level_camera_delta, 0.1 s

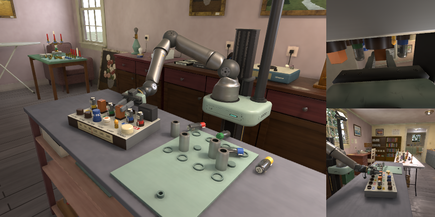R -184 356 877, -55 19 -81, 83 0 -56, 28. Base. Camera 460, 1 37 93, 100 -2 0

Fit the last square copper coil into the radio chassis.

R500498500502500499510 B500500500
